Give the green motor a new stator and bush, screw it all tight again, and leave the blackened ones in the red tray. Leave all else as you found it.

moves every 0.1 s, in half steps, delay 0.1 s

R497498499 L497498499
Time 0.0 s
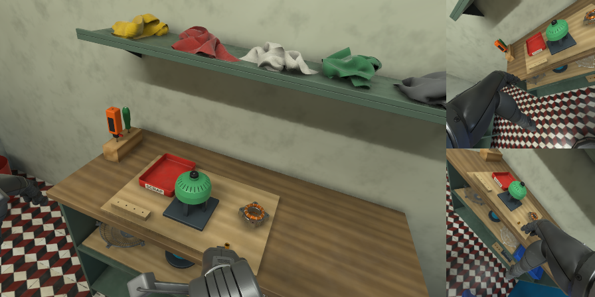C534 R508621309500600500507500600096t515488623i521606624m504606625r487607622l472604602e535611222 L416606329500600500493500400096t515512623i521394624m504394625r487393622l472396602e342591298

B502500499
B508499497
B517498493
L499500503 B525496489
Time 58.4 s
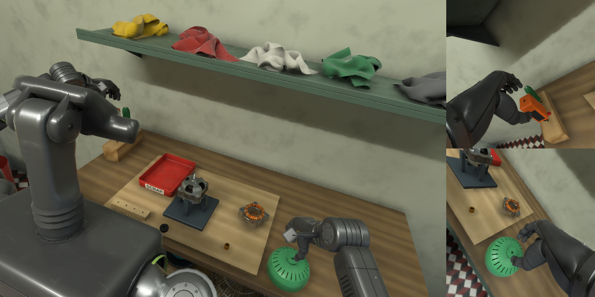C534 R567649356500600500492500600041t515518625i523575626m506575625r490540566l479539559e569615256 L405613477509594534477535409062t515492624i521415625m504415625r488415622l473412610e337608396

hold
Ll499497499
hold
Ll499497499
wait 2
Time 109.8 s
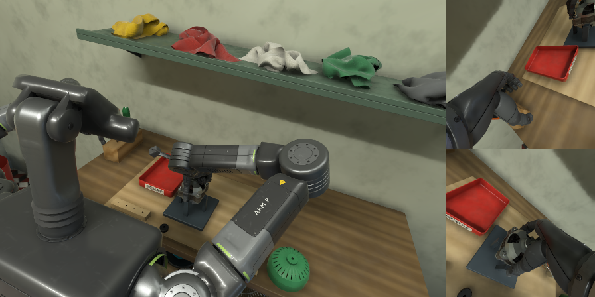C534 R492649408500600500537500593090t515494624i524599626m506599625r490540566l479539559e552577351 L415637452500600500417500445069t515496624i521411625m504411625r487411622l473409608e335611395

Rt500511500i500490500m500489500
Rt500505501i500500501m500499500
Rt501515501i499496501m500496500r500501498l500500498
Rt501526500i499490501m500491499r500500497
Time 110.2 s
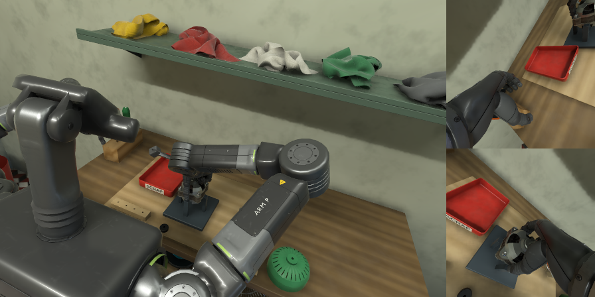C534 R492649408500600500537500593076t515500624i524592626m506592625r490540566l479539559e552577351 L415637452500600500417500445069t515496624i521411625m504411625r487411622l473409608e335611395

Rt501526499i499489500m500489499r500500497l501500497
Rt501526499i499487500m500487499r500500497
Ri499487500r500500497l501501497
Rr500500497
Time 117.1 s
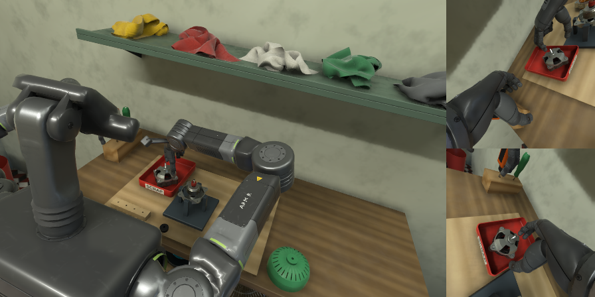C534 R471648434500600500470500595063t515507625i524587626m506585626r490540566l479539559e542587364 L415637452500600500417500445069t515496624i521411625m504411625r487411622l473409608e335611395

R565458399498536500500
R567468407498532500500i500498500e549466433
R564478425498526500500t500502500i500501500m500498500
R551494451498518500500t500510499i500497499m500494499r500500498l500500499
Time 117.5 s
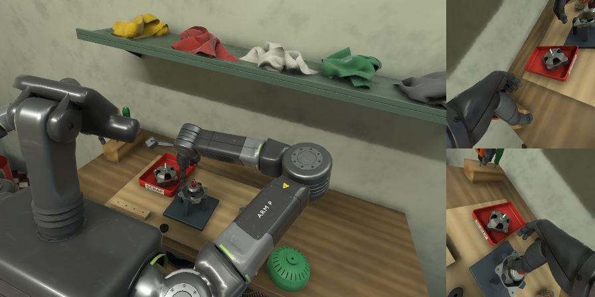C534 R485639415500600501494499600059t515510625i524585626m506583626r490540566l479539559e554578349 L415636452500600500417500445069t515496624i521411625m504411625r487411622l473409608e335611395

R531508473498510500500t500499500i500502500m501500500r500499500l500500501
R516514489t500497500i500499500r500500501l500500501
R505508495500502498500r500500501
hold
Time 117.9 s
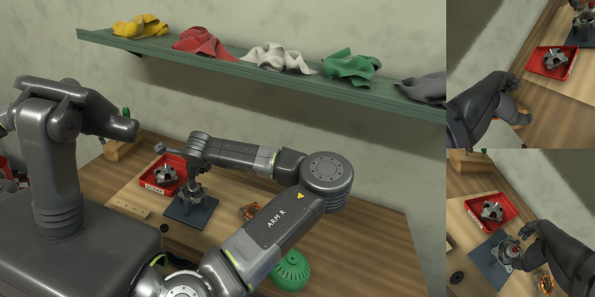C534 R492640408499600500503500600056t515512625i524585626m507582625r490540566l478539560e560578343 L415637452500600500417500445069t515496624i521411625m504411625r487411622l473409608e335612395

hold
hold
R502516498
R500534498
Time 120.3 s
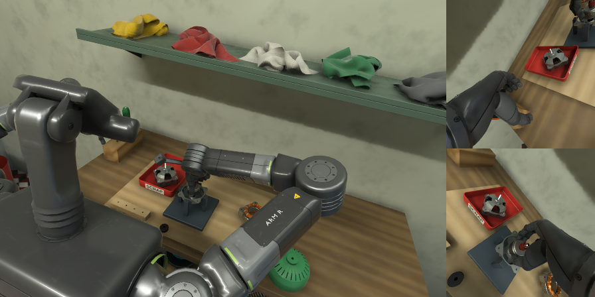C534 R492648408500600500503500600035t515521624i524570626m507572626r490540560l479539554e560583345 L415637452500600500417500445069t515496624i521411625m504411625r487411622l473409608e335611395

Lt500504501i501495501m500497500r500507499l500502501
Rl500501498 Lt500510501i502490501m501491501r500529490l502519502
Lt500514499i502489500m502486500r502546467l506543490
Rr500501499l500501499 Lt500511498i502490498m502486500r503538453l507549463
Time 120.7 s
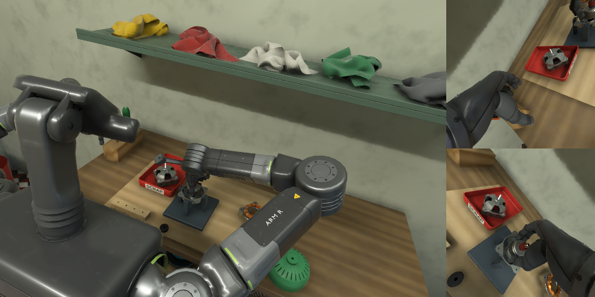C534 R492648408500600500503500600035t515521624i524570625m507572626r490541557l479540552e560583345 L415637452500600500417500445089t515506625i523400626m505402626r488443608l475433609e335612395

Lr502517462l503528452
Lt500503499
Rr499501499l500501499 Ll500498489
Lr500499495l501499496
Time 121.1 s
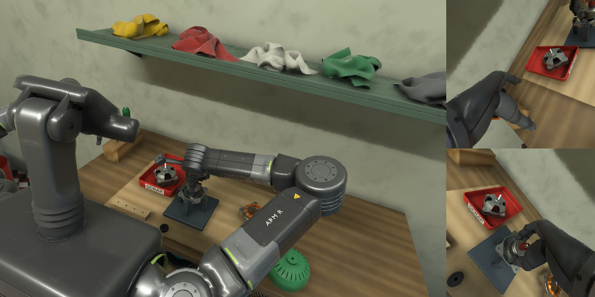C534 R492648408500600500503500600035t515521624i524570625m507572626r490541557l478541551e560583345 L415637452500600500417500445096t515512623i524398626m506394626r490460571l478462563e335611395

Lr500500498l501500498
Lr500500498l500500498
Lr500500498l500500499
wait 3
R502470498e496480493 L527500482500498500500t500490502i500503500m500505500
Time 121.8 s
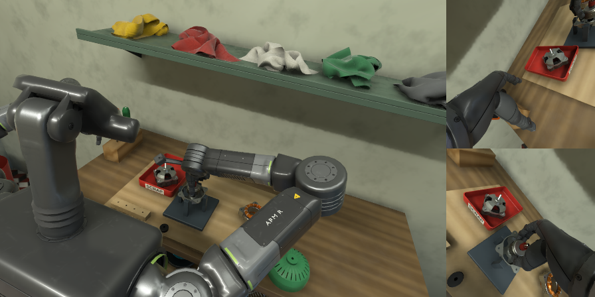C534 R492648408500600500503500600035t515521624i524570625m507572626r490542556l478542550e560583345 L415637452500600500417500445096t515512623i524398626m506394626r490460566l479461560e335611395

R502442498e495466485 L554502466500494500500t500484502i500508500m500511500
R502422498t501518497i499492499r500501500e496458478 L584504450500488500500t500485501i500508500m500511500
R503422495t501516497i499493499 L602508440500482502500t500489500m500511500
R512430498500498500500t501519496i499491498m500489497 L615508433500476502500t500490500i500507499m500511500
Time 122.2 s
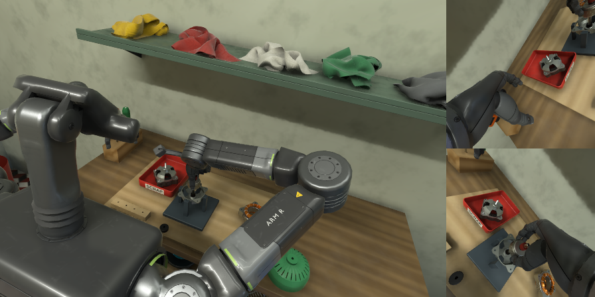C534 R492640408500600500503500600035t515521624i524570625m507572626r490542556l478542550e559577343 L425638446500600500419500441077t515498625i523407627m506403626r490460566l479461560e339612398

R527450494498496500500t501521495i499490497m499488496 L618510431500470500500t500488499i500508499m500512499
R559464490500492500500t501523494i498489497m499487496 L618512431500468498500t500488500i500509500m500512500
R591468483500490500500 L618512431500466500500t500490500i500511500m500512500
R614468479500486502500e560532406 L620510430500468500500t500491500i500512500m500512500e638492557
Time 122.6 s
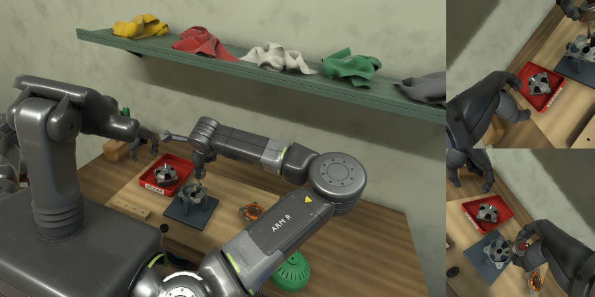C534 R498629407500600500500500600034t515521624i524569625m506571626r490543556l478542550e563575336 L448640433500600500432500427052t515484624i523416626m506418625r490460566l479461560e355613411

R626466476500482502500e555536401 L618508431500470500500t500492500i500512500m500512500e650488545
R628462476500480500500e544540407 L616510431500472500500t500498500i500506500m500505500e656490531
R628458476500480498500e534538417 L615510431500474500500t500497500i500506500m500504500
R620460477500482498500e523532434 L602512438500478500500t500496499i500504499m500503499
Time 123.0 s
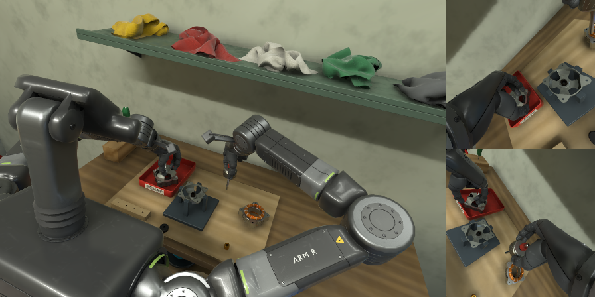C534 R523622403499600500489500599034t515521624i523569625m506571626r490543556l478542550e574583316 L473643419499600500449499414029t515475625i523430626m506432626r490460566l479461560e386611420

R609462482502484500500e516526450 L585512448502482498500t501483496i499509498m500509497r500500498l500499498e616488490
R583472485500488498500e508518470 L554518464500488498500t500497499i500502499m500502499r500499500l500499500e571482489
R555478489500494498500e505508483 L525520483500494498500t500504501i501499501m500497501e535488493
R524484495 L507514493i501497501r500500501l500500501
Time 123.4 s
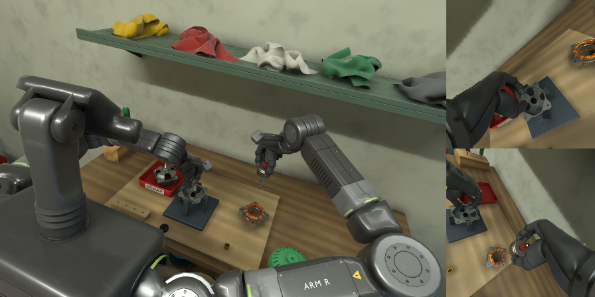C534 R547616399499600500478500597034t515521624i523569625m506571626r490543556l478542550e578588305 L491646408499600500461500408012t516465622i523437624m506438624r490460565l479460559e410608419

R506492499 Lm500498501
L498498498500500500500
hold
hold
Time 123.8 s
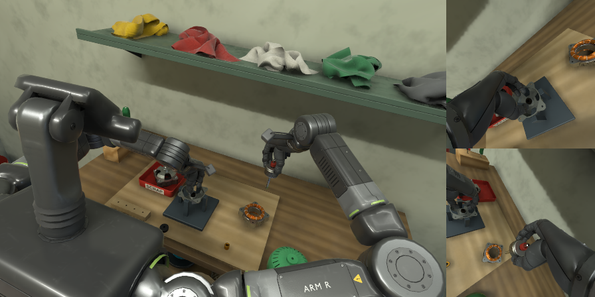C534 R550614398499600500477500597034t515521624i523569625m506571626r490543556l478542550e578589304 L493648408500600500462500407023t515472624i524434625m506434625r490460566l478460560e412608419

hold
L496498499
R492494500 L494498501
L494500501
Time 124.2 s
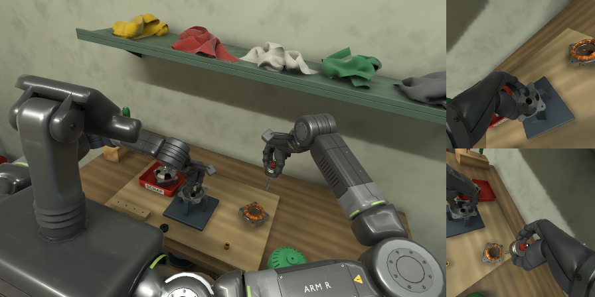C534 R550614398499600500477500597034t515521624i523569625m506571626r490543556l478542550e578589304 L493648408500600500462500407023t515472624i524434625m506434625r490460566l478460560e412608419

hold
R496496501 L496498499
hold
hold
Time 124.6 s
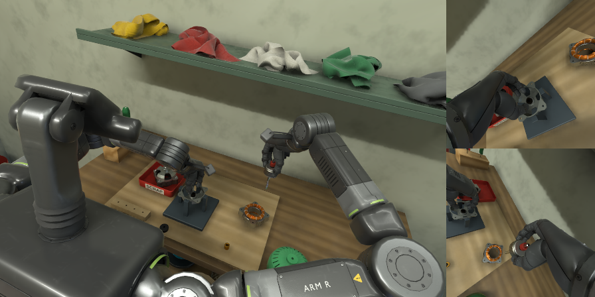C534 R550614399500600500477500597034t515521624i523569625m506571626r490543556l478542550e578588304 L492648408500600500462500407023t515472624i524434625m506434625r490460566l478460560e411608419

L498512498500498500500
L499524496
L499530496
L498524498
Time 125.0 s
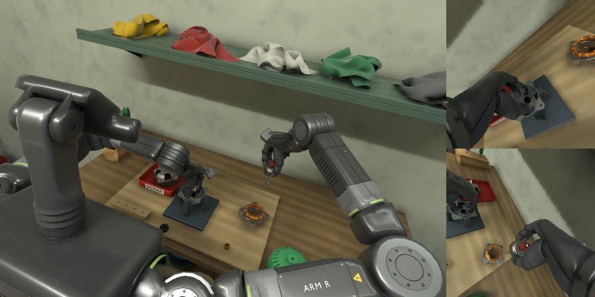C534 R550614399500600500477500597034t515521624i523569625m506571626r490543556l478542550e578588304 L492652408500600500463500407023t515472624i524434625m506434625r490460566l478460560e412610419

L498514498
L496508501m500497501
hold
Lt500497500i500502500m500500501
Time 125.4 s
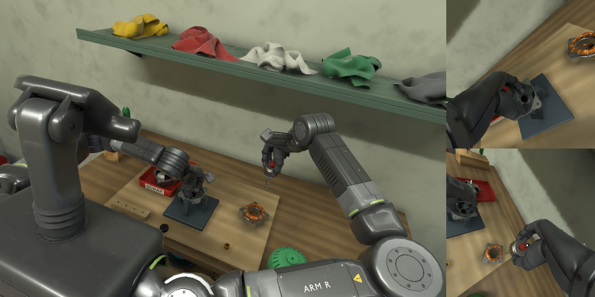C534 R549614398500600500477500597034t515521624i523569625m506571626r490543556l478542550e578588304 L492654407500600500463500407022t515472624i524434625m506437624r490460566l478460560e412612419

R498496498 Lt500495500i500505500m500503501
Lt500495500m500503501
Lt500496500i500505500m500504500
Lt500496500i500505500m500504500
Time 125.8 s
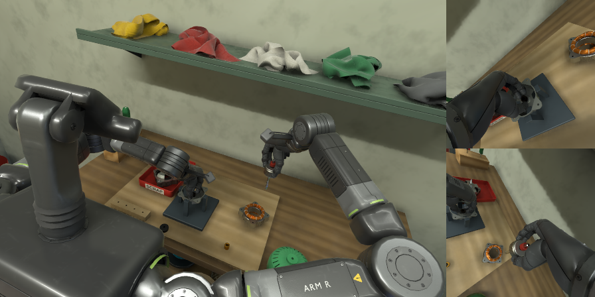C534 R550614399500600500477500597034t515521624i523569625m506571626r490543556l478542550e578588304 L492655408500600500463500407013t515468624i524439625m506441625r490460566l478460560e412612419

Lt500496500i500505500m500499500
Lt500499500i499501500m500501500
Lt501493498i499503499m500502499r500500499l501500499
Lt502486495i498506497m500506497r500500497l501500497
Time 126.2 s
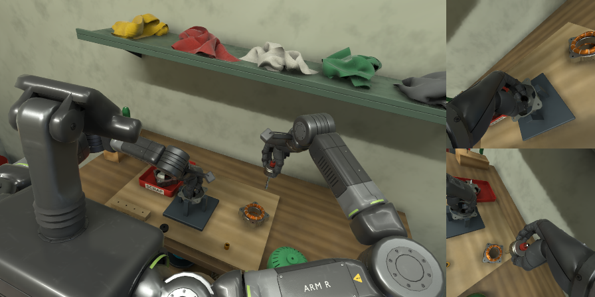C534 R550614398500600500477500597034t515521624i523569625m506571626r490543556l478542550e578588304 L492654408500600500463500407010t515466625i524441626m506442625r490460566l478460560e412612419

Lt502483494i498509497m500507497
Li498509496r500500497l500500497
Lt502487496i499509497m500504499r500500497
Lt502490497m500503499r500500497l500500498
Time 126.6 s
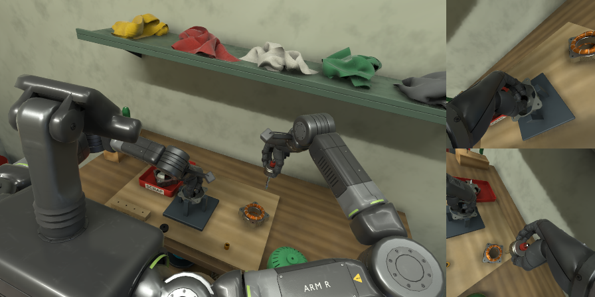C534 R550614398500600500477500597034t515521624i523569625m506571626r490543556l478542550e578588304 L492655408500600500463500407006t515464624i524441625m506444624r490460562l479460556e412612419

Li499508498r500500497l501499498
Lr500500497l501499498
Ll500499498
L498486498i498508497r500499498l500500498
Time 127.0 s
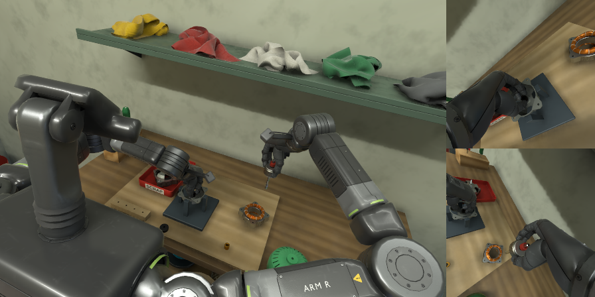C534 R550614398500600500477500597034t515521624i523569625m506571626r490543556l478542550e578588304 L492655408500600500463500407006t515464624i525441626m506444624r490460559l479459553e412612419

L498466498
L496454503500502500500r500499498l500499499
L492458510500504500500
L482470530500510500500
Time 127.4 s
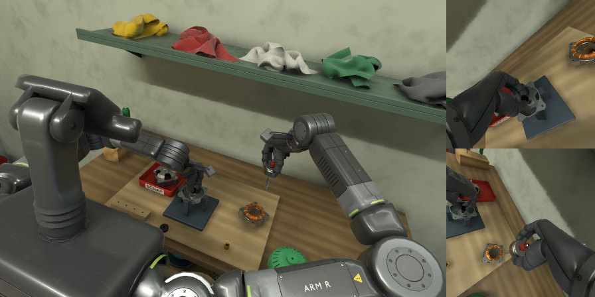C534 R550614398499600500477500597034t515521624i523569625m506571626r490543556l478542550e578588304 L492648408500600500462500407006t515464624i524441626m506444624r490459557l479459552e412609419

L469482557500520500500r499498499l500500499e433492510
L456492585500528500500e406500509
L446500603500534498500e393510504
L441506612500542498500t503488496i498509497
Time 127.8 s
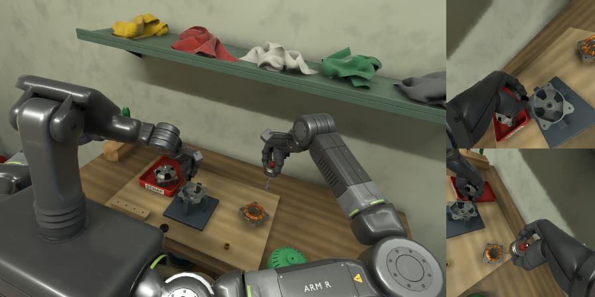C534 R550614399500600500477500597034t515521624i523569625m506571626r490543556l478542550e578588304 L486645422499600500448499414006t515464624i524441626m506444624r490457556l478458551e399607421

L442510616500548500500t503486495i498510496m499504498
Rt500523494 L439516613502550500500t503484494i497511496m499505498
L434522607502550500500
L430528598502546500500t503485495m500503499
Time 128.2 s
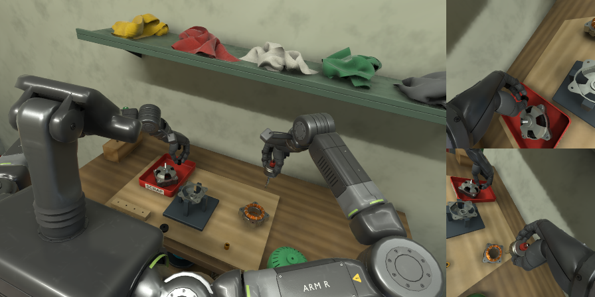C534 R550614399500600500477500597034t514521624i523569625m506571626r490543556l478542550e578589304 L473649446499600499423499436005t515463624i524441626m506446624r490457556l478458551e379612419

L431532584502540498500
L445534560502530500500
L465534536502518500500
L484526513502510500500
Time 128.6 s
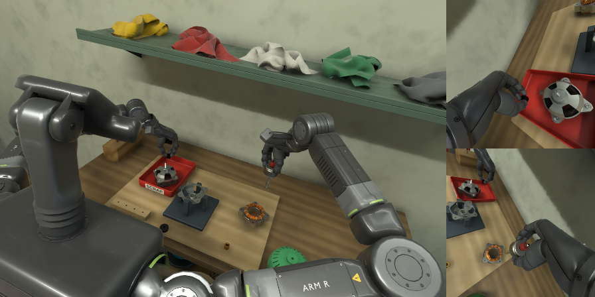C534 R549614399500600500477500597034t514521624i523569625m506571626r490543556l478542550e578589304 L461656462500600500409500458005t515463624i524440626m506446624r490457556l478458551e371617417

L493512504t503488496m500501499
L498500498t502491497i498510496m501500500
hold
Lm500501500
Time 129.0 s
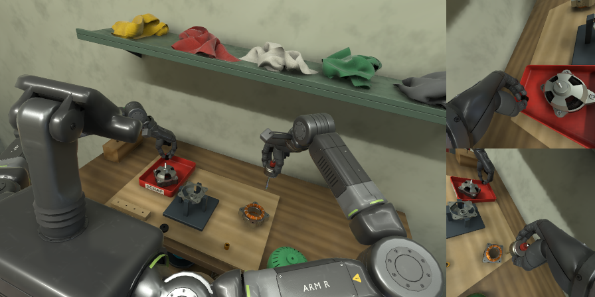C534 R549614398500600500477500597034t514521624i523569625m506571626r490543556l478542550e578589304 L460658463500600500408500460006t515464624i524440626m506445624r490457556l478458551e370619416

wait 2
L500498498
Rt502523494m500487495
L500498498
hold
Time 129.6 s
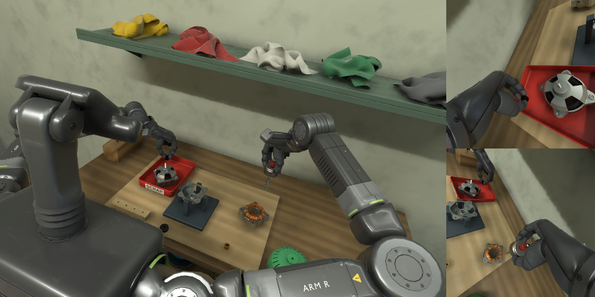C534 R549614399500600500477500597034t514521624i523569625m506571626r490543556l478542550e578589304 L460658463500600500408500460006t515464624i523441625m506445624r490457556l478458551e370619416

hold
hold
L502514489e500500500
L507532482
L503540485
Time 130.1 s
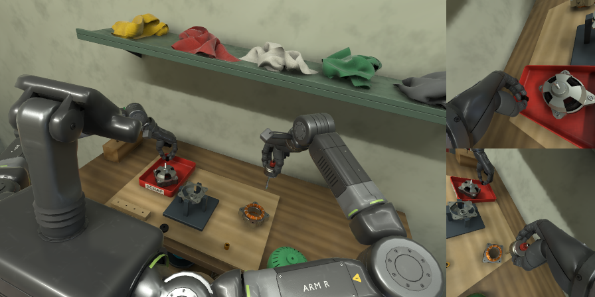C534 R549614399500600500477500597034t514521624i523569625m506571626r490543556l478542550e578589304 L461661461500600500408500460006t515464624i523441625m506445624r490457556l478458551e370619416

L501536494
L500528498
L498520498t501492498i499507498
Rt503523494 L498510498t500497499i500502499m500501500
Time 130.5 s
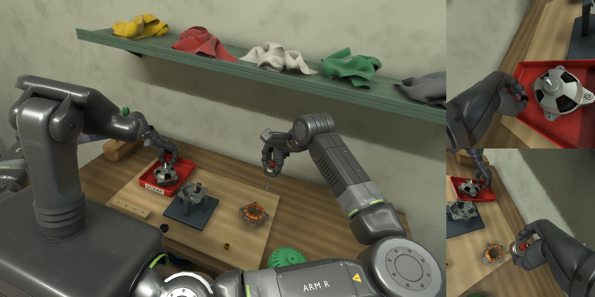C534 R549614399500600500477500597034t514521624i523569625m506571626r490543556l478542550e578589304 L462668460500600500408500460006t515464624i523441625m506445624r490457556l478458551e370622416

Lt500501500i500499500m500499500
Lt500501500i500499500m500498500
Lt500502500i499498500m500497500
Lt500502500i500498500m500497500
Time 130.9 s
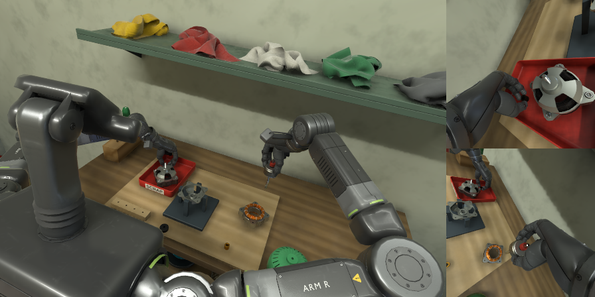C534 R549614399500600500477500597034t515521624i523569625m506571626r490543556l478542550e578589304 L462669460500600500408500460009t515466624i524439626m506444624r490457556l478458551e370623416

Lt500505500i500495500m500493500r500501501l500501501
Li500497500m500493501r500501502
Lr500502506l500501504
Lr500501504
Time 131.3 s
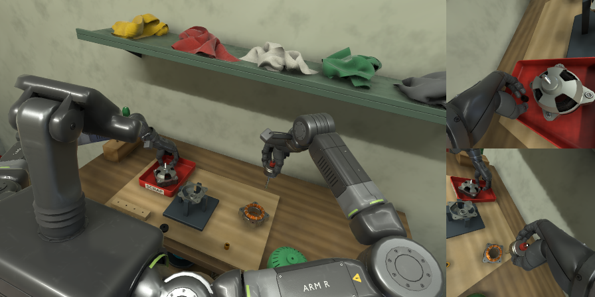C534 R549614399500600500477500597034t515521624i523569625m506571626r490543556l478542550e578589304 L462669460500600500408500460020t515471624i524435626m506436625r490458557l478459552e370623416

Ll501501506
Lr500502503l501500503
Lm500499500l500500503
Lr500501503l500500502
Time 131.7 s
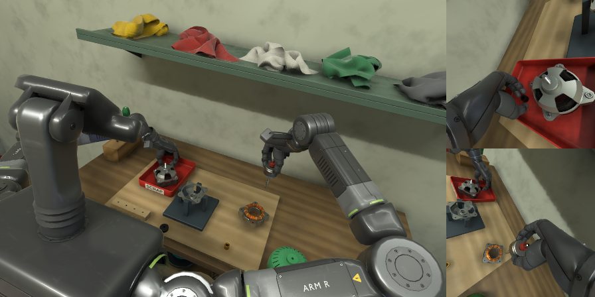C534 R549614399500600500477500597034t515521624i523569625m506571626r490543556l478542550e578589304 L462669460500600500408500460021t515471624i523435626m506435625r490461563l478460557e370623416

hold
hold
L498472498r500499501
L499446496t500502500i500499500m500499500r500499501
L510430488500502500500r500499501
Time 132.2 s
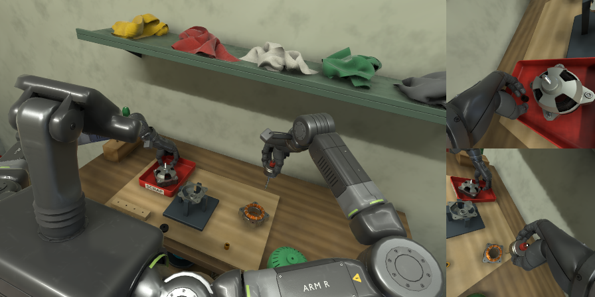C534 R549614399500600500477500597034t515521624i523569625m506571626r490543556l478542550e578589304 L461667460500600500408500460021t515471624i523435626m506435625r490461565l478460559e370622416

L523432475l501501501
L549438451498504500500e529466512
L569444429500506500500
L581456410500508502500
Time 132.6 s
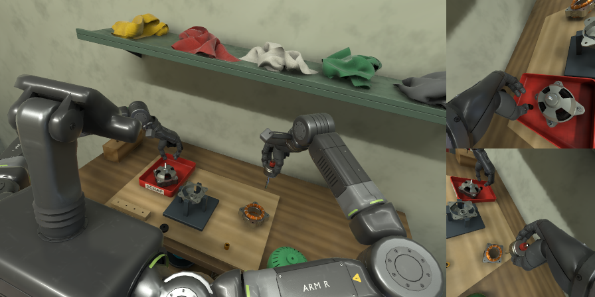C534 R549614399500600500477500597034t515521624i523569625m506571626r490543556l478542550e578589304 L467654455500600500408500461024t514473624i524434626m506434625r490460566l479461560e373616417

L584464401500510500500
L581472396500510500500
Rt501523494i499489497 L576478392500508498500
L573484389500508498500e569482506
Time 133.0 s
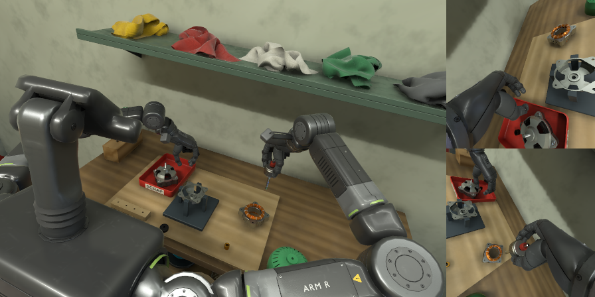C534 R550614398500600500477500597034t515521624i523569625m506571626r490543556l478542550e578589304 L484646436499600500405499468024t514473624i524434626m506434625r490460566l479461560e384612420

L570490385500510500500
L566498384500510500500
L564506383498510500500
L562518385498510498500
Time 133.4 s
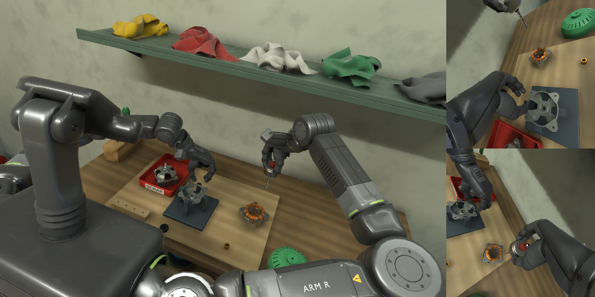C534 R550614398500600500477500597034t515521624i524569625m506571626r490543556l478542550e578589304 L500645412499600501403500474024t514473624i524434626m506434625r490460566l479461560e400609421

L560528385500510498500
L557538388500508500500e587512478
L555548393500508500500e588516472
L550554404500508498500e581526469
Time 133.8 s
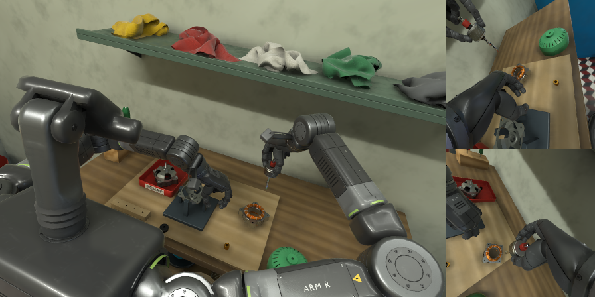C534 R550614399500600500477500597034t515521624i524569625m506571626r490543556l478542550e578588304 L514652386499600500402499481024t514473624i524434626m506434625r490460566l479461560e422612416

L542556418500506498500e568534472
L527548443500504498500e548530476
L514538469
L504520489500502498500
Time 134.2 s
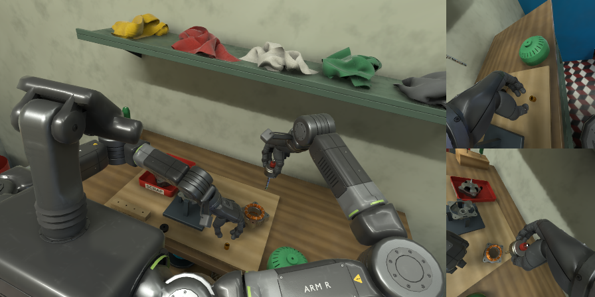C534 R550614398500600500477500597034t515521624i524569625m506571626r490543556l478542550e578589304 L522662371499600500401499485024t514473624i524434626m506434625r490460566l479461560e432617412

hold
hold
hold
L498496498
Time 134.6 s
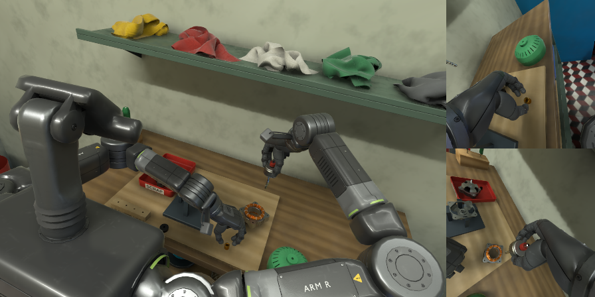C534 R550614399500600500477500597034t515521624i524569625m506571626r490543556l478542550e578589304 L523665370500600500401500486024t514473624i524434626m506434625r490460566l479461560e432619411

hold
hold
L496496499
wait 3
L498510502
L498522502
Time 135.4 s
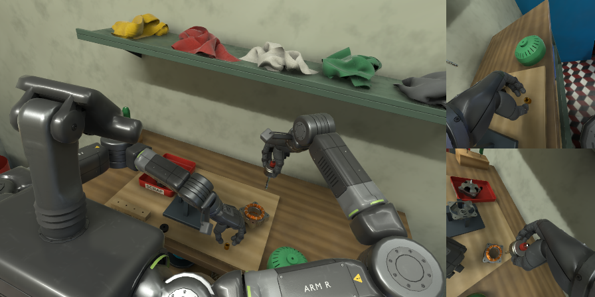C534 R550614398500600500477500597034t515521624i524569625m506571626r490543556l478542550e578589304 L523665370500600500401500486024t514473624i524434626m506434625r490460566l479461560e432619411

L498526500
L498520498
L496512499
hold
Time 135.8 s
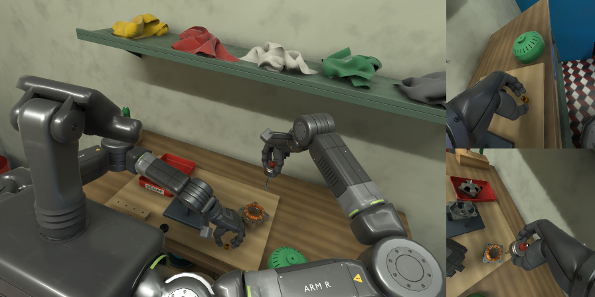C534 R550614399500600500477500597034t515521624i524569625m506571626r490543556l478542550e578589304 L523669370500600500401500486024t514473624i524434626m506434625r490460566l479461560e432622411

L498498498
Lt501498500i500503500m500503500
Lt501495500i500506500m500505500
Lm500505500
Lt500496500i500506500m500505500
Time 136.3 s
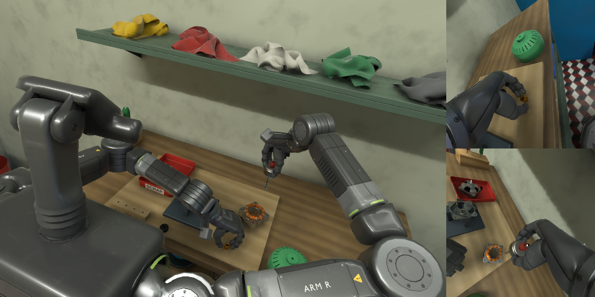C534 R550614398500600500477500597034t515521624i524569625m506571626r490543556l478542550e578589304 L523670370500600500401500486019t515471624i524437626m506436625r490460566l479461560e432622411

Lt500497500i500506500m500505500
Lt500497500i500506500m500505500
Lt500501500i500501499m500505499
Li500500499m500506500
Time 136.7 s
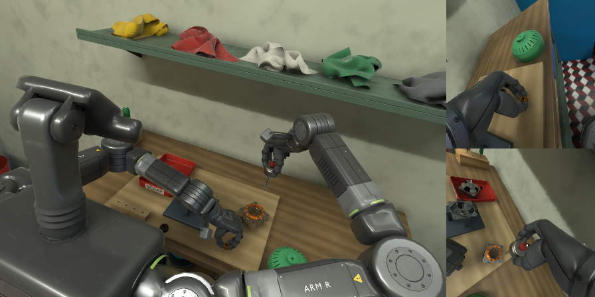C534 R550614398500600500477500597034t515521624i524569625m506571626r490543556l478542550e578589304 L523670370500600500401500486009t515468624i524443626m506443626r490460566l479461560e432622411

Lt500495499i499504499m500501499
Lt501488497i499507498m500502498r500500498l500499498
Lt501485496i499508498m500503498r500500497l501500497
Lm500504498r500500497l501500497
